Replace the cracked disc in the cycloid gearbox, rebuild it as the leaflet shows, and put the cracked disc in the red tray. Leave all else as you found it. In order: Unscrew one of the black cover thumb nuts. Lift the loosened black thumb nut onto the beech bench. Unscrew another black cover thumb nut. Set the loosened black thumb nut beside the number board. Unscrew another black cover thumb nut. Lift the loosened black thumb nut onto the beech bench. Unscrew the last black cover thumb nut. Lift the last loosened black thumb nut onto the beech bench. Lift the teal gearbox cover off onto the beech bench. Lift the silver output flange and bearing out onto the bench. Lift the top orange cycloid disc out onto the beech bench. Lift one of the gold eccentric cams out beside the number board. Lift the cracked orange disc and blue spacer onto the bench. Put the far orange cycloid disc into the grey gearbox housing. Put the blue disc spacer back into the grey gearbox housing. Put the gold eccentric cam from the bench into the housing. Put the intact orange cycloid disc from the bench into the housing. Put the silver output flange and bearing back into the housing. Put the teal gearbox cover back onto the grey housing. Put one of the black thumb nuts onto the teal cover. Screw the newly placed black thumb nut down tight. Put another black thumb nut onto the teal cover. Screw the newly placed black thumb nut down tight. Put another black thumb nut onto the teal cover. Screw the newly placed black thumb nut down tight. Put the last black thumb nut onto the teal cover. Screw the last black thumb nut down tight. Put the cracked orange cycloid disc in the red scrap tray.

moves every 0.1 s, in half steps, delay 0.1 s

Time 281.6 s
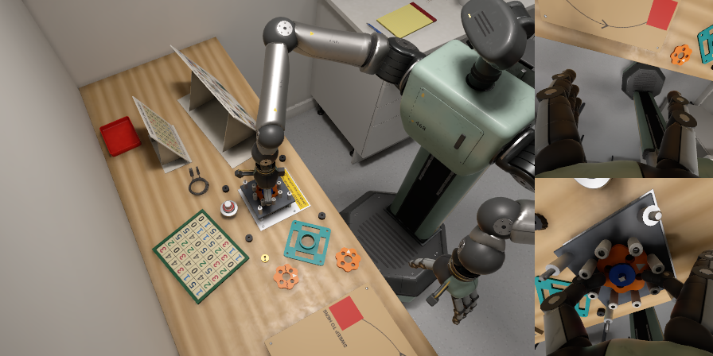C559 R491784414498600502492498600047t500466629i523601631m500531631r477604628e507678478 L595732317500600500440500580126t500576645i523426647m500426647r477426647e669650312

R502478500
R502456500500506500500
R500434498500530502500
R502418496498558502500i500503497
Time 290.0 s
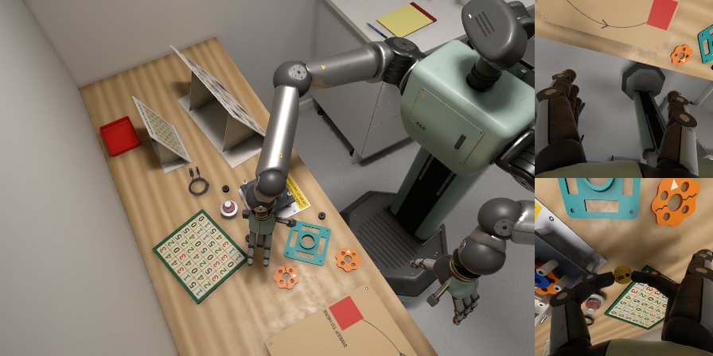C559 R489775375499600500483500401021t500478629i523597634m500517631r477604628e513683440 L595732317500600500440500580126t500576645i523426647m500426647r477426647e669650312

R505464595500484500500e488454587
R505472599500484498500e492460588
R507486601502482498500
R507498599502482500500
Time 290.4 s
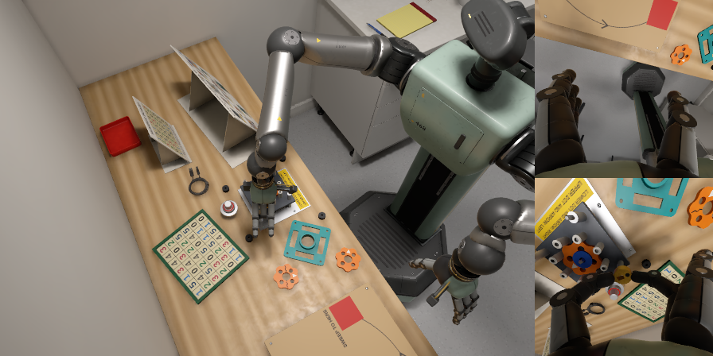C559 R491768396499600500496500400021t500478629i523597634m500517631r477604628e509673461 L595732317500600500440500580126t500576645i523426647m500426647r477426647e669650312

R504514583500486500500
R504526563500488500500
R503534536
R503532514502496500500
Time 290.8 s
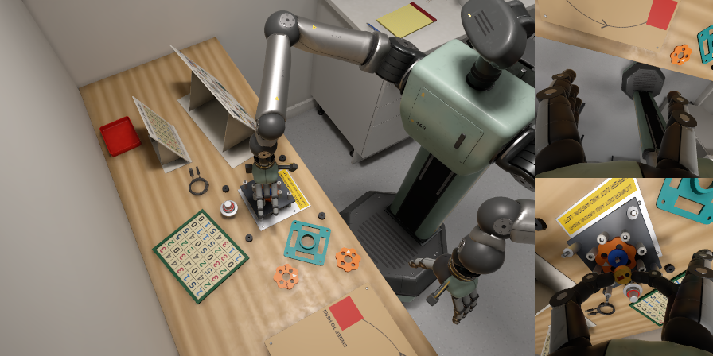C559 R491772412499600500507500400021t500478629i523597634m500517631r477603628e508674478 L595732317500600500440500580126t500576645i523426647m500426647r477426647e669650312

R502518502
hold
hold
hold
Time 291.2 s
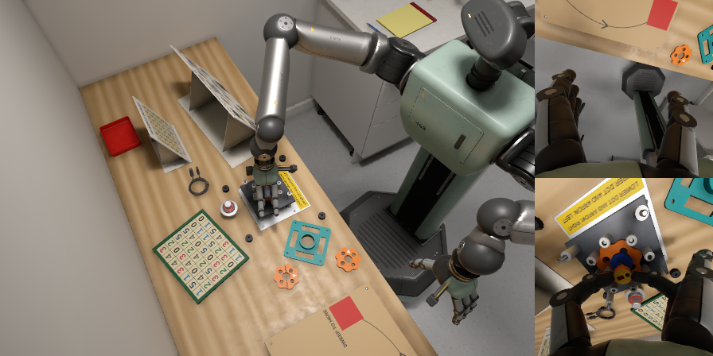C559 R491776412499600501508501400021t500478629i523597634m500517631r477603628e507677479 L595732316500600500440500580126t500576645i523426647m500426647r477426647e669649312

R502498502
hold
R502500500
hold
R502498500
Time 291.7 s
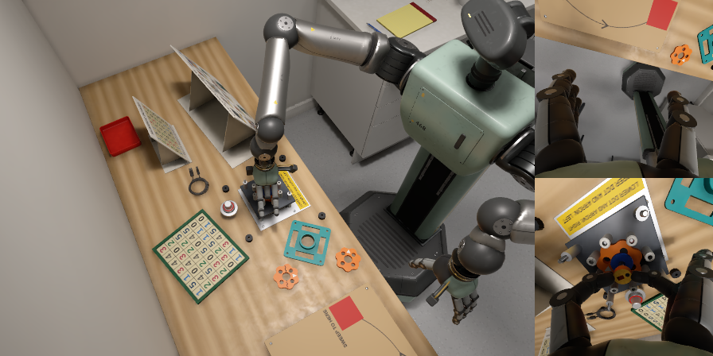C559 R491776412499600501508501400021t500478629i523597634m500517631r477603628e507677479 L595732317500600500440500580126t500576645i523426647m500426647r477426647e669649312

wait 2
R502506500
R500512500500500498500
R500516502
R502516502
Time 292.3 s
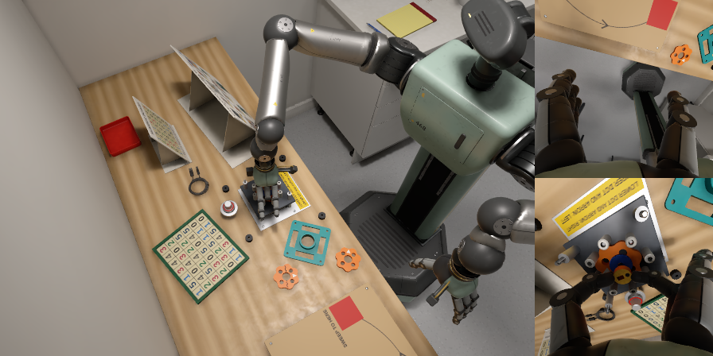C559 R491778412500600501508501400021t500478629i523597634m500517631r477603628e507678478 L595732317500600500440500580126t500576645i523426647m500426647r477426647e669649312

R502516502
R502514502
hold
hold
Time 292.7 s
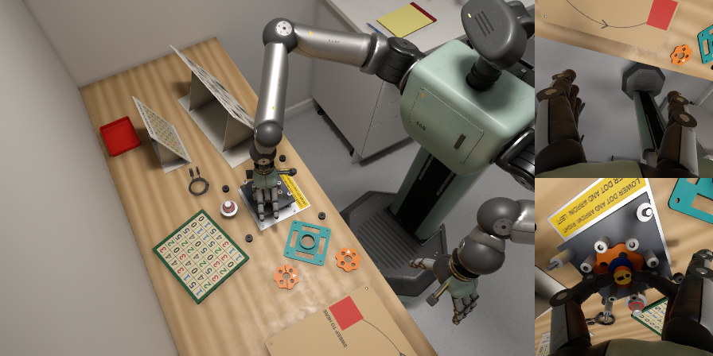C559 R491781412500600501508501400021t500479629i523597634m500517631r477603628e506679478 L595732317500600500440500580126t500576645i523426647m500426647r477426647e669649312

hold
R502504500
R502508500
hold
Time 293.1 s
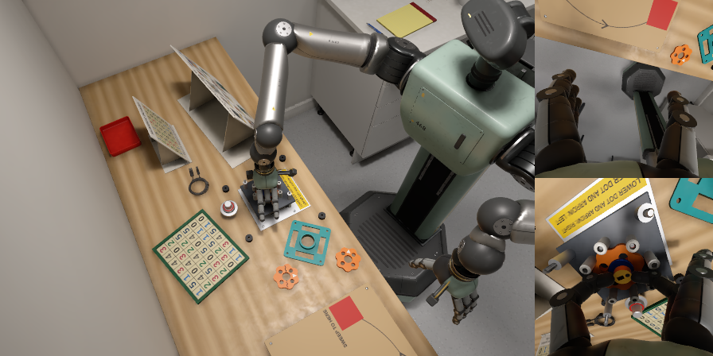C559 R492782412500600501508501400021t500478629i523597634m500517631r477603628e506680478 L595732317500600500440500580126t500576645i523426647m500426647r477426647e669649312

hold
R500500502
hold
Rt500502499i500503497m500497499r500501499
Rt500501500i500501499m500499500
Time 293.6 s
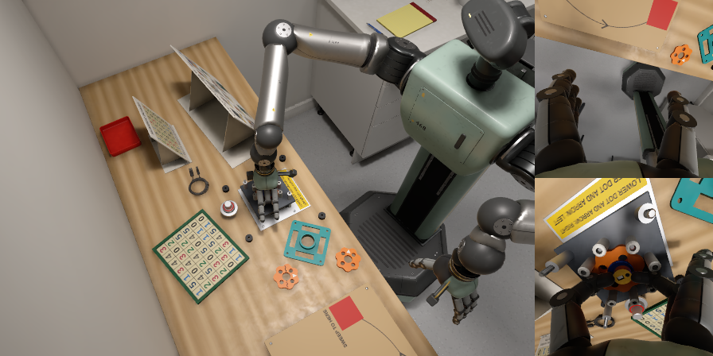C559 R492783412500600501508501400021t500478629i523597634m500517631r477604628e506680478 L595732317500600500440500580126t500576645i523426647m500426647r477426647e669649312

Rt500499500i500501500m500501500r500499500
hold
Rt500499500m500501500
Rt500499500i500501500m500501500r500501499
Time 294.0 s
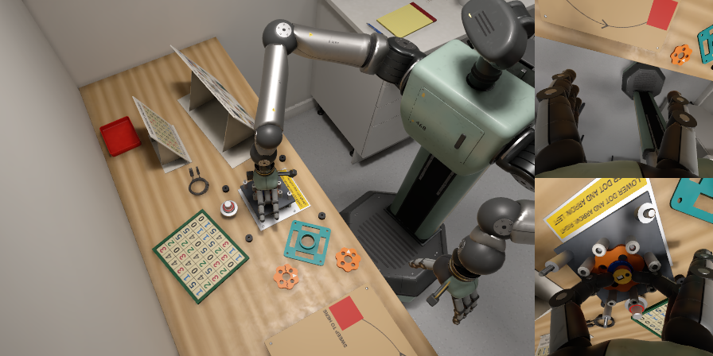C559 R491783412500600501508501400023t500477629i523596634m500518631r477603629e506680478 L595732317500600500440500580126t500576645i523426647m500426647r477426647e669649312

R502500504502502500500t500497500i500501500m500503500
Rt500492501i500502499m500508500
Rt500492501i500503497r500502498
Rt500495501i500504497
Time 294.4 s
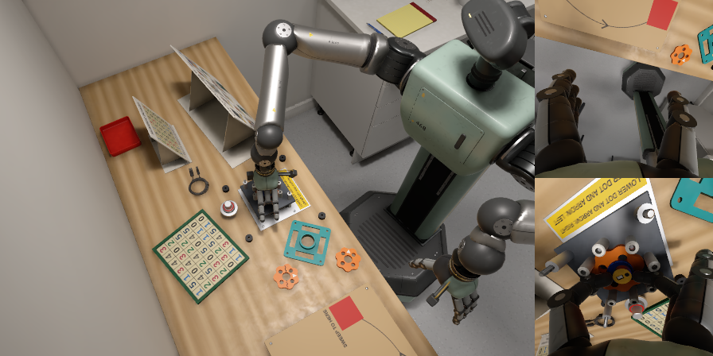C559 R492783412499600502507502400028t500475629i523598633m500521631r477603629e506680477 L595732317500600500440500580126t500576645i523426647m500426647r477426647e669649312

Rt500497500i500503497
Rt500500499i500504496
Rt500501499
Rt500502500
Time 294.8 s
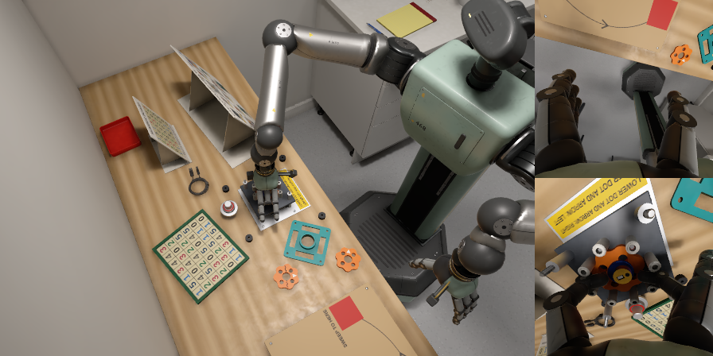C559 R492783412499600502507502400038t500470629i523601631m500526631r477603628e506680477 L595732317500600500440500580126t500576645i523426647m500426647r477426647e669649312

Rt500502500r500501498
hold
R500496502
R500478502r500500499
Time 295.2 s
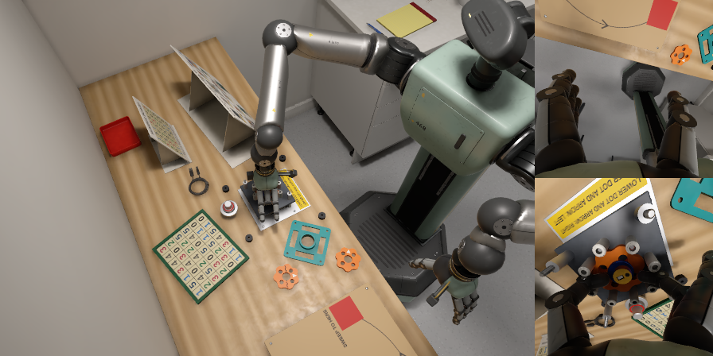C559 R492783412499600502507502400037t500472629i523602629m500526631r477603628e506680477 L595732317500600500440500580126t500576645i523426647m500426647r477426647e669649312

R500460502r500500499
R502450502r500502497
R504454500
R502472500r500504496
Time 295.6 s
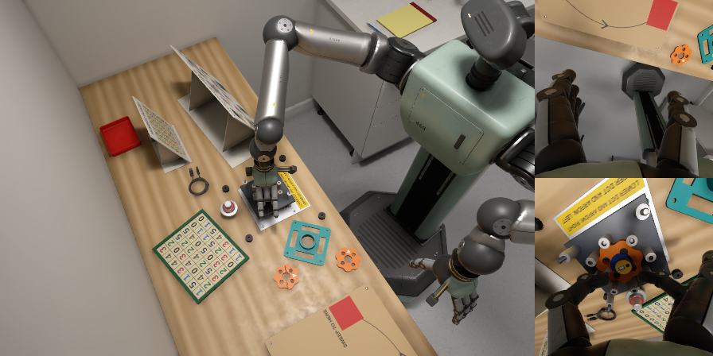C559 R491776413500600502507502400036t500472629i523602629m500526631r477600632e507677479 L594732317500600500440500580126t500576645i523426647m500426647r477426647e669649312

hold
hold
hold
hold
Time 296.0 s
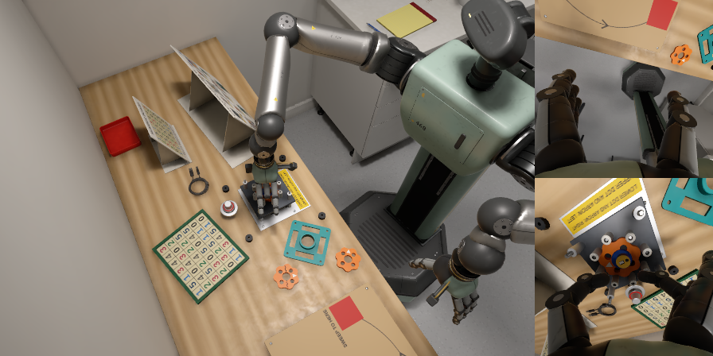C559 R491773412500600502507502400036t500472629i523602629m500526631r477599632e507676479 L595732317500600500440500580126t500576645i523426647m500426647r477426647e669649312

Rt500495506m500506505
Rt500482514m500520514
Rt500467517m500537516
Rt500459511m500541510
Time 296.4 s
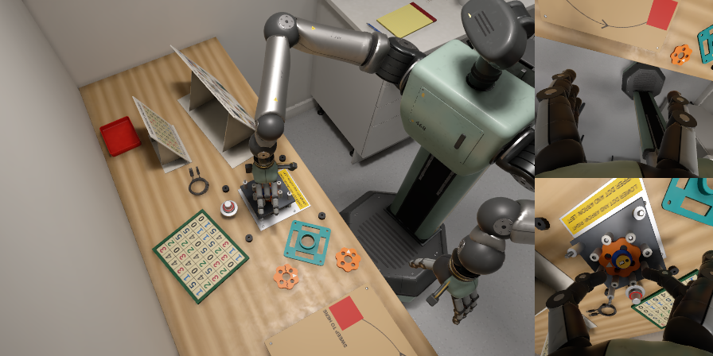C559 R491773412500600502507502400057t500463638i523602629m500538641r477599632e507676479 L595732317500600500440500580126t500576645i523426647m500426647r477426647e669649312

Rt500471505
Rt500480499
Rm500504499
hold
R504496500500496500500t500501499m500499500r500503497
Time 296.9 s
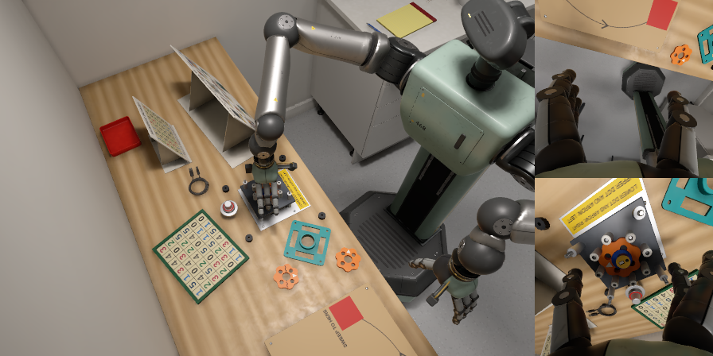C559 R491773412500600502507502400126t500425646i523602629m500574647r477599632e507676479 L595732317500600500440500580126t500576645i523426647m500426647r477426647e669649312

R515488489500484500500t500505499m500495500
R530478477500466500500t500508499m500491500
R554478457500442500500t500510500m500490500
R574482439500424498500t500510500m500490500e512474441
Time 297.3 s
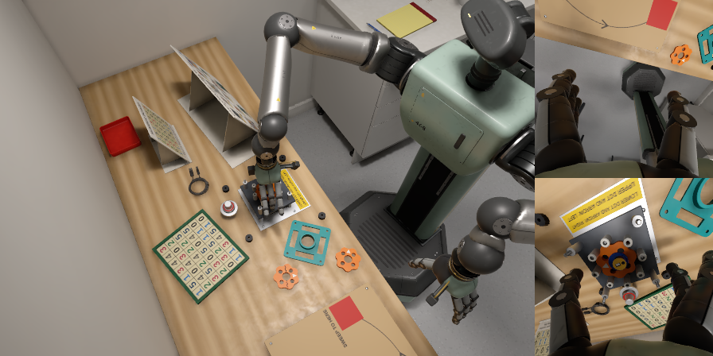C559 R494771410500600502520502402121t500430645i523602629m500569647r477599632e508674477 L594732317500600500440500580126t500576645i523426647m500426647r477426647e669649312

R585490432500418498500t500509500m500490500e515474429
R587494430500414498500t500507500m500489500e517478423
R587498428498412498500t500506500m500490500e520482419
R587502430498412498500t500506500m500496500e524488416
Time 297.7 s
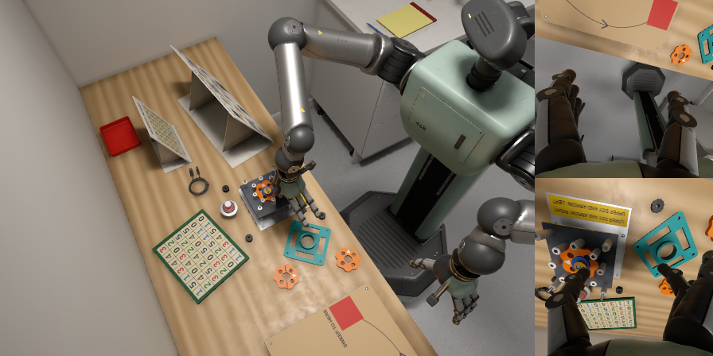C559 R511768396500600502571502430098t500440646i523602629m500556647r477599633e511669463 L595732316500600500440500580126t500576645i523426647m500426647r477426647e669650312

R587508432500414498500t500507500m500496500e528492414
R587512432500414498500t500501500m500497500e534494411
R585516432498414496500t500504500i500497503m500485499r500502498e538498413
R583522431498414496500t500499499i500501500m500499500r500504497e544502414
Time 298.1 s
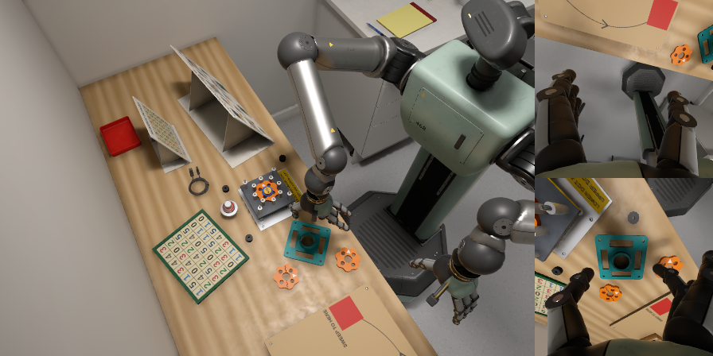C559 R530770380500600503599501489087t500446646i523602629m500550647r477599633e517666445 L595732317500600500440500580126t500576645i523426647m500426647r477426647e669649312

R580530435498414498500t500503499
R576540439498416498500t500503499i500501499r500503498
R567552446498418496500r500504496
R554562459498424496500t500502500r500502498
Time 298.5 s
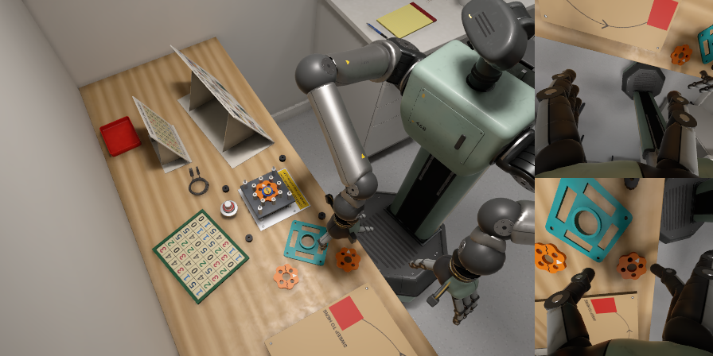C559 R547777365500600503586498551083t500447645i523602630m500548647r477600631e528668426 L595732316500600500440500580126t500576645i523426647m500426647r477426647e669650312

R532558477496446498500i500502498r500502498
R511544493496470500500
R502526502498486500500i500503497e507510489
hold
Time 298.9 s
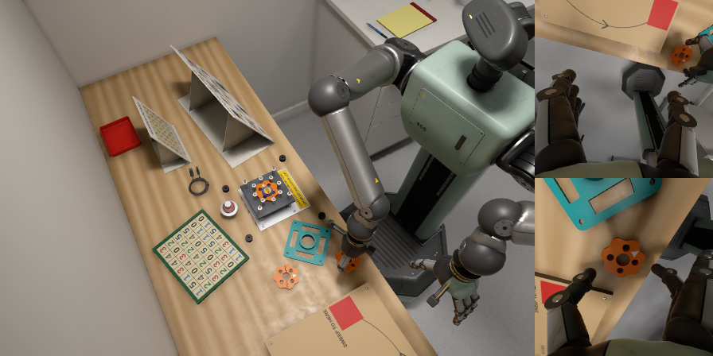C559 R555789358501600503558497582082t500449645i523601631m500549647r477602629e534674416 L595732316500600500440500580126t500576645i523426647m500426647r477426647e669650312

hold
hold
R502510504500496500500
R503524506500492500500
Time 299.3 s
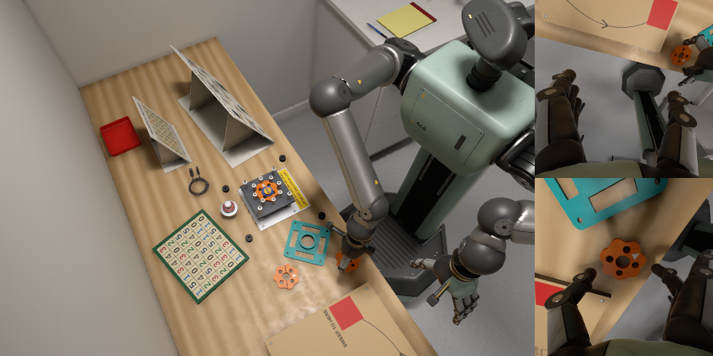C559 R555790358501600503556497583082t500449645i523600631m500549647r477602629e534674415 L595732316500600500440500580126t500576645i523426647m500426647r477426647e669650312

R503530506
R502528504
R500516502
R500506502
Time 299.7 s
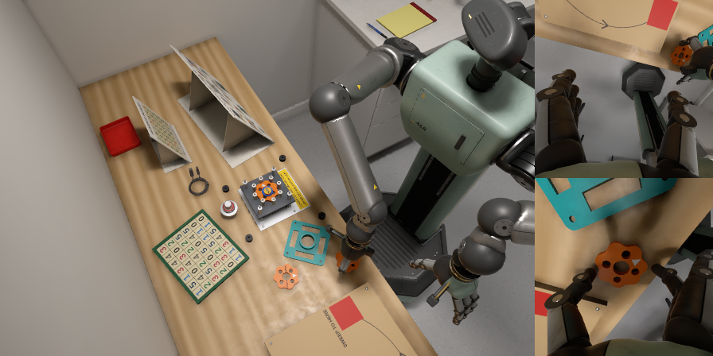C559 R555796359501600503553497585082t500449645i523600631m500549647r477602629e534677414 L595732316500600500440500580126t500576645i523426647m500426647r477426647e669650312

hold
hold
Rt500501500i500502498m500499500
Rt500505500m500496500
hold
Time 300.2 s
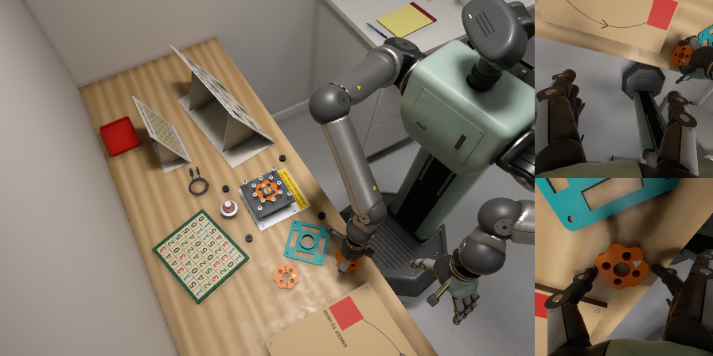C559 R555796359500600502553498585081t500450645i523600631m500548647r477602629e534678414 L595732316500600500440500580126t500576645i523426647m500426647r477426647e669650312

Rm500496500
Rm500495500
hold
Rt500504501m500495500
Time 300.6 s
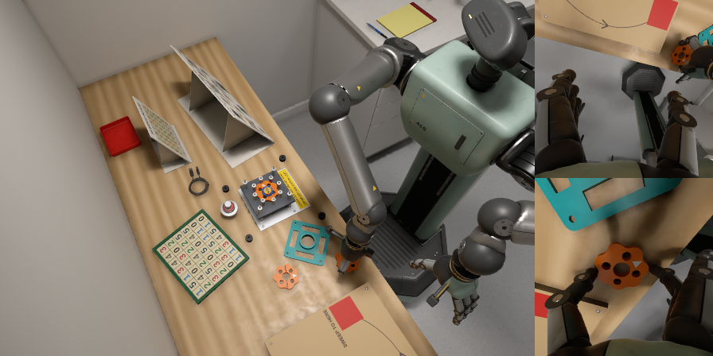C559 R555796359500600502553498585075t500451645i523600632m500544647r477602629e534678414 L595732316500600500440500580126t500576645i523426647m500426647r477426647e669650312

Rt500501501m500498500
Rt500505500i500502498m500493499r500498502
Rt500509500i500498501m500488499r500494505
Rt500511500i500495504m500487499
Rt500512500i500494505m500487499r500494505
Ri500495503m500487498r500494505
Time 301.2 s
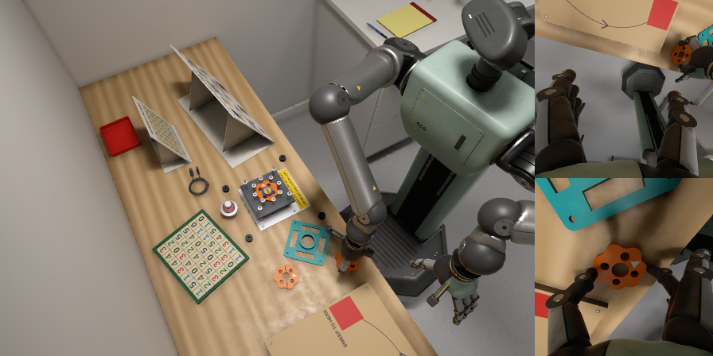C559 R555796359500600502553498585072t500451645i523594636m500541647r477598633e534678414 L595732316500600500440500580126t500576645i523426647m500426647r477426647e669650312

Ri500497502r500493505
Rr500493505
Ri500502498r500502498
Rt500509500i500504497r500504497
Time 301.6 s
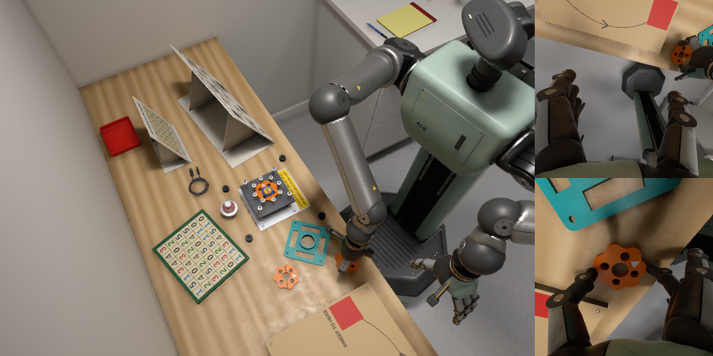C559 R555796359500600502553498585071t500452645i523590639m500540646r477590639e534678414 L595732316500600500440500580126t500576645i523426647m500426647r477426647e669650312

hold
Ri500505496r500505496
Ri500505496r500505496
Rt500510500i500505496r500505496
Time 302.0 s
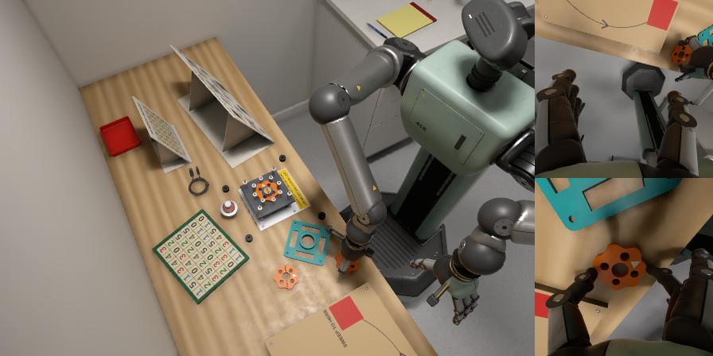C559 R555796359500600502553498585071t500451645i523595636m500540646r477596635e534678414 L595732316500600500440500580126t500576645i523426647m500426647r477426647e669650313

Rt500508500i500505496r500505496
hold
hold
hold
R502488504i500504497r500502498
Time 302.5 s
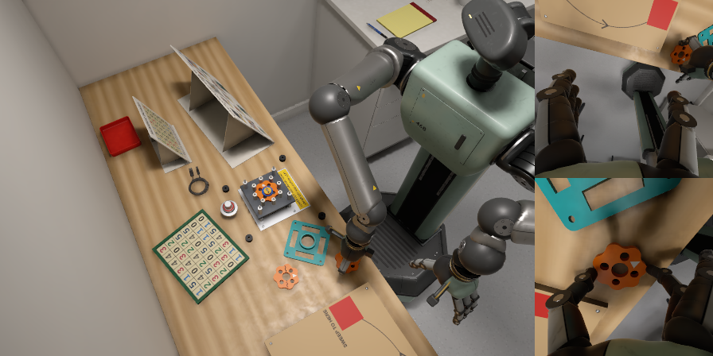C559 R555796359500600502553498585071t500451645i523600631m500540646r477602630e534678414 L595732316500600500440500580126t500576645i523426647m500426647r477426647e669650313

R499474506500502498500
R495454508500520500500
R489440513500540502500
R469428527500558502500
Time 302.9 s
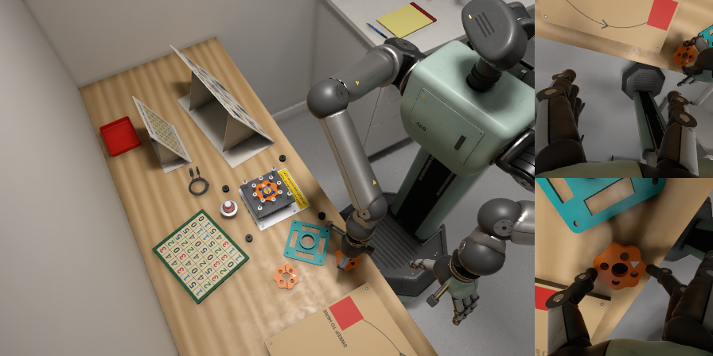C559 R554790360501600502562498579071t500451645i523604628m500540646r477603628e533675416 L595732316500600500440500580126t500576645i523426647m500426647r477426647e669650313

R454428542500570500500
R439432553500578500500e459470571
R432444560502578502500
R428452564502578502500
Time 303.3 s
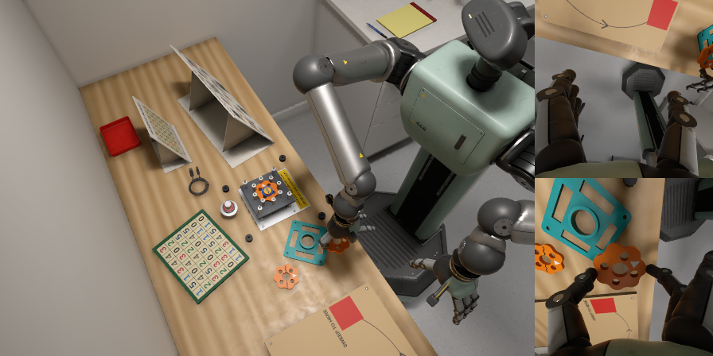C559 R543775369501600501593499537071t500451645i523604628m500540646r477603628e525668429 L595732317500600500440500580126t500576645i523426647m500426647r477426647e669650312

R428462564500576500500
R423468567500578500500
R421472569500580502500e470498582
R421478569500578502500e477498578
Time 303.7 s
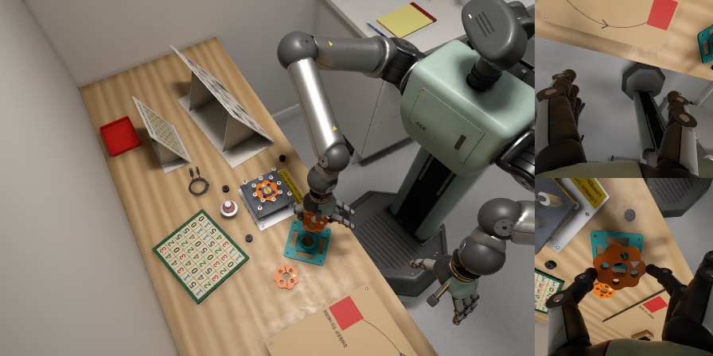C559 R527767382501600500598499479071t500451645i523604628m500540646r477603628e516666448 L595732316500600500440500580126t500576645i523426647m500426647r477426647e669650312

R421482567500578500500e479506576
R421486569500578500500e481514575
R421492569500578500500e485516571
R419498569500578500500e488518567
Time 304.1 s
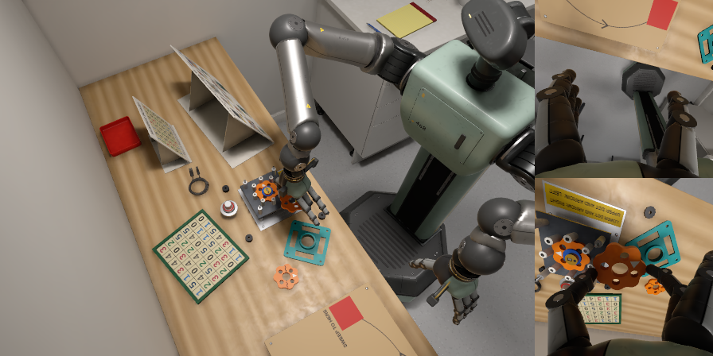C559 R510764397500600499570499428071t500451645i523604628m500540646r477603628e511667465 L595732317500600500440500580126t500576645i523426647m500426647r477426647e669650312

R424504565500576500500e488522559
R432516560500570500500e489526549
R448526545500558500500e491528533
R469532527500538500500e492524517
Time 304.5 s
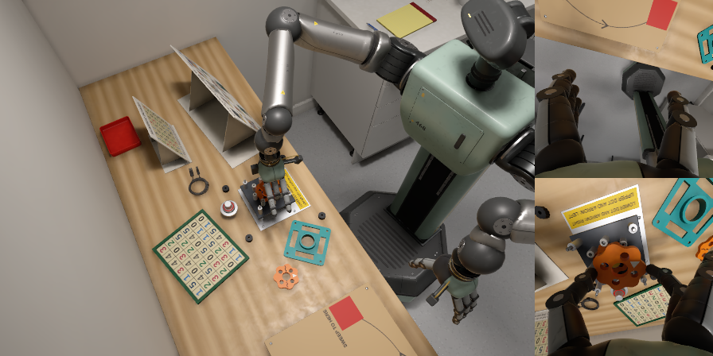C559 R494767410500600499523498403071t500451645i523604628m500540646r477603628e509672479 L595732317500600500440500580126t500576645i523426647m500426647r477426647e669649312

R489530513500522500500
R500518504500510502500
hold
hold
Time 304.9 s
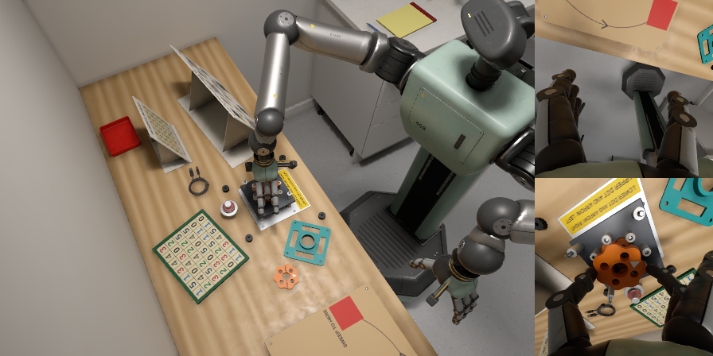C559 R492772412500600498507498400071t500451645i523604628m500540646r477603628e507676482 L595732317500600500440500580126t500576645i523426647m500426647r477426647e669650312

hold
R502502496
R503508492
R503514494
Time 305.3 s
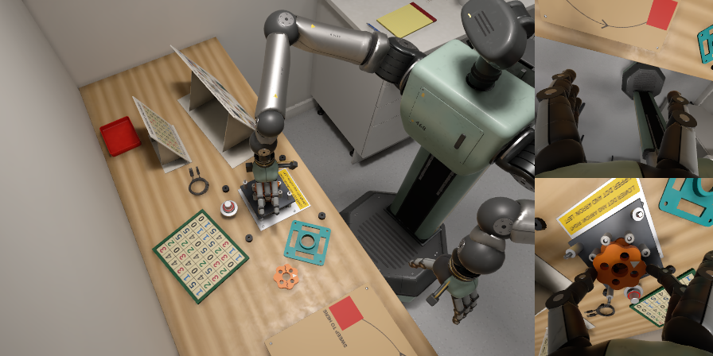C559 R492773412500600498508498400071t500451645i523604628m500540646r477603628e507676482 L595732317500600500440500580126t500576645i523426647m500426647r477426647e669650312

R502514498
R502510502
R502502502
hold
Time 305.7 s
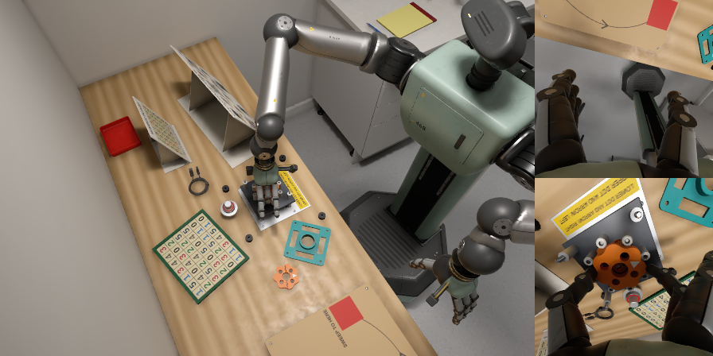C559 R492775411500600498508499400071t500451645i523604628m500540646r477603628e507678480 L595732317500600500440500580126t500576645i523426647m500426647r477426647e669650312

hold
R502506500
R502512500
hold
R502502502
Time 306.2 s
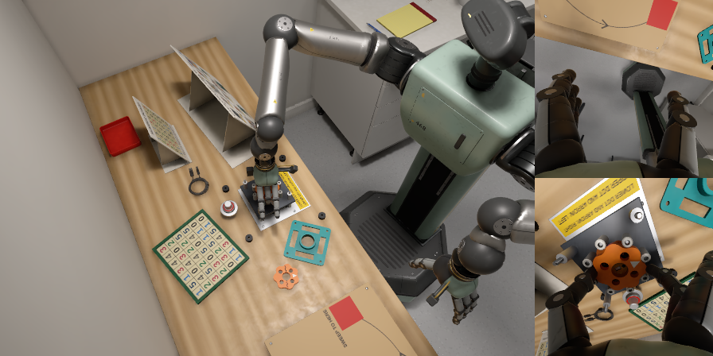C559 R492777411500600498508498400071t500451645i523604628m500540646r477603628e507678480 L595732317500600500440500580126t500576645i523426647m500426647r477426647e669650312

hold
hold
R502504502
R502508500
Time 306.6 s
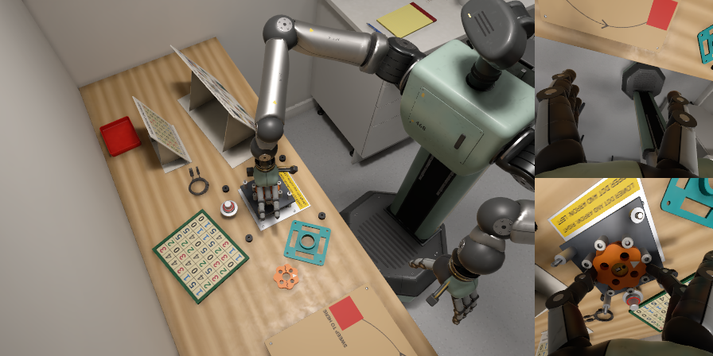C559 R492777411500600498508498400071t500451645i523604628m500540646r477603628e507679480 L595732317500600500440500580126t500576645i523426647m500426647r477426647e669650312

hold
hold
hold
R502498502t500504500m500494499
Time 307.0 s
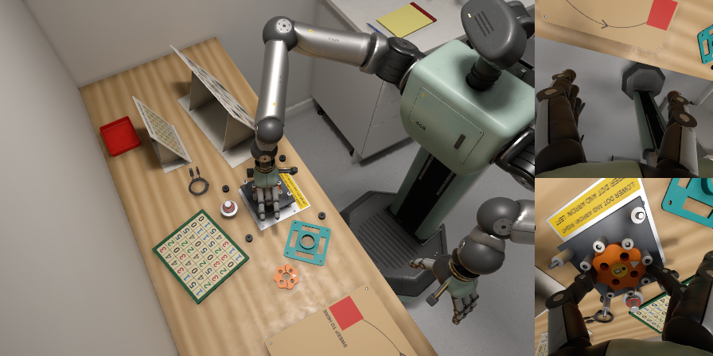C559 R492778411500600498508498400071t500451645i523604628m500540646r477603628e506679480 L595732317500600500440500580126t500576645i523426647m500426647r477426647e669649312

Rt500501500m500500501
Rt500499500m500501500
Rt500499500
Rt500499500m500500499
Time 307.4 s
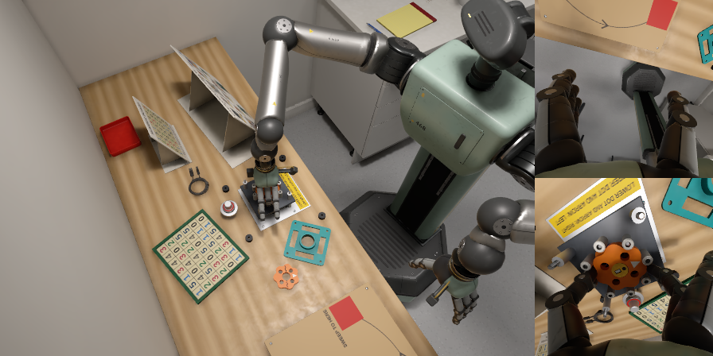C559 R492778411500600498508498400074t500450645i523604628m500542647r477603628e506679480 L595732317500600500440500580126t500576645i523426647m500426647r477426647e669649312

Rt500498500m500501500
Rt500495500m500505500
Rm500508500
Rt500497500i500499501m500506500r500499501
Rt500501500
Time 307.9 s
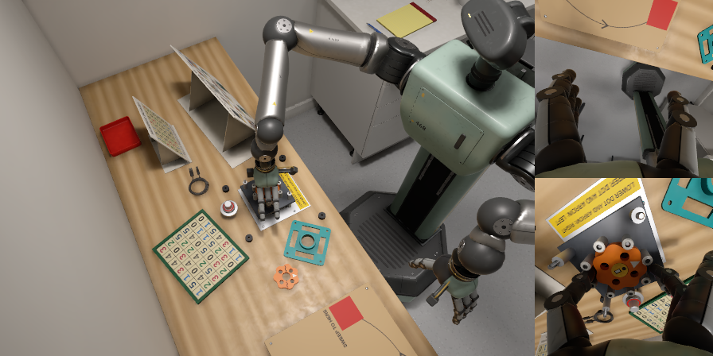C559 R492778411500600498508498400083t500446645i523604628m500547646r477603628e506679480 L595732317500600500440500580126t500576645i523426647m500426647r477426647e669649312

hold
Rt500503500m500501500
hold
hold
R502486500
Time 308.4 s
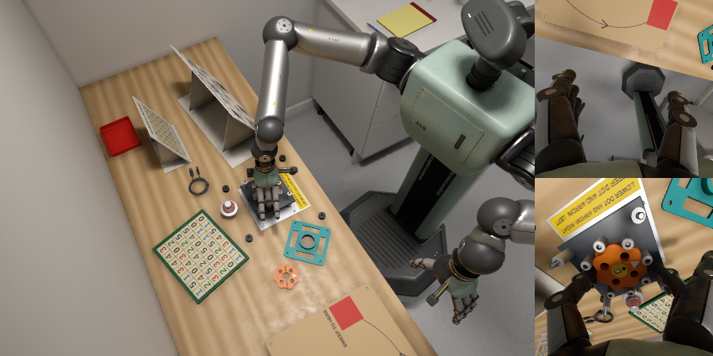C559 R492778411500600498508498400083t500448645i523603629m500549646r477603629e506679480 L595732317500600500440500580126t500576645i523426647m500426647r477426647e669650312

R502466502
R494450499500496500500
R480442496500488500500e509470487
R455444490502480500500e511466473
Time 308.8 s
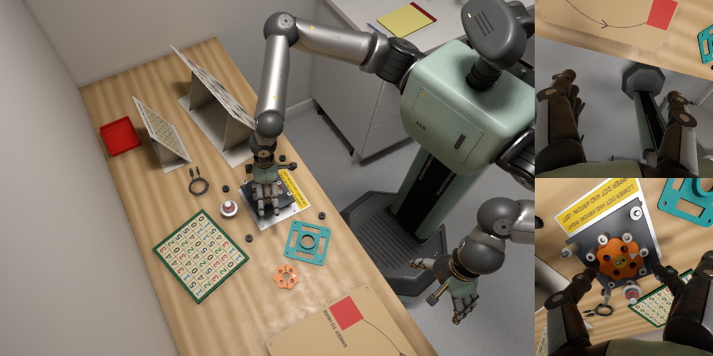C559 R491771411500600498510498401083t500449645i523603629m500549646r477602629e507677481 L595732317500600500440500580126t500576645i523426647m500426647r477426647e669650312

R425462485502476500500e506478452
R404484479502472500500
R398510478502470500500
R408536479502470502500
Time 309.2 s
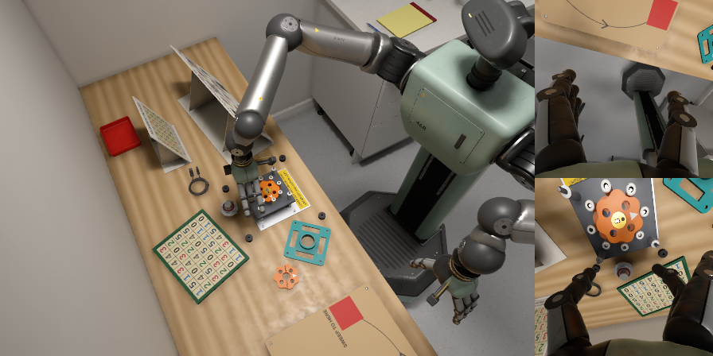C559 R474764407500600500529500404083t500449645i523603629m500549646r477602629e509672472 L595732317500600500440500580126t500576645i523426647m500426647r477426647e669649312

R425556485500472502500
R449562491500478502500
R476556498500486502500e495546469
R496540502e493538487
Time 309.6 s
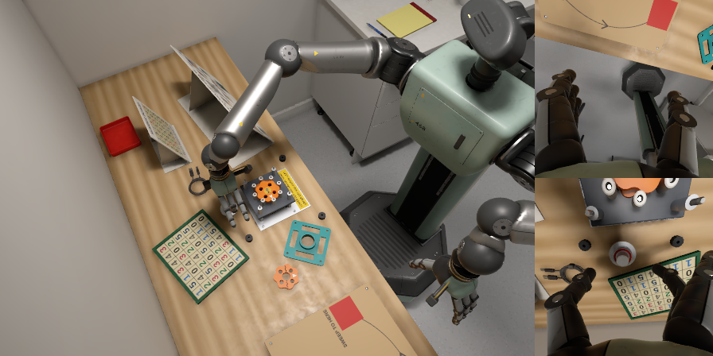C559 R459776404500600501546500411083t500449645i523603629m500549646r477602629e508680457 L594732317500600500440500580126t500576645i523426647m500426647r477426647e669650312

R502516502500498502500
hold
hold
hold
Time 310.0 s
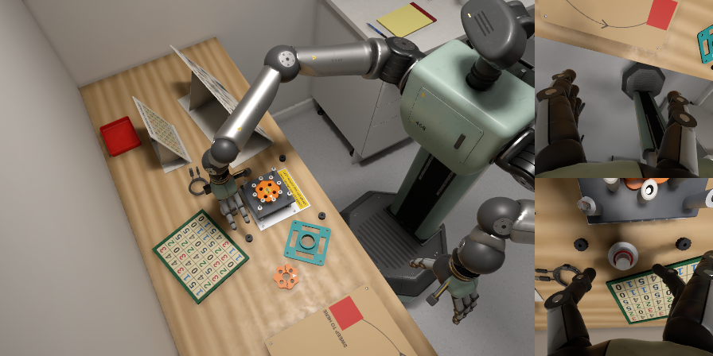C559 R459780404500600501548501412083t500449645i523603629m500549646r477602629e507684456 L595732317500600500440500580126t500576645i523426647m500426647r477426647e669649312

R502512504t500503500m500496500
R499524506t500506500m500493500
R502530504t500510500m500490500
R502526502t500510500m500488500e497530494
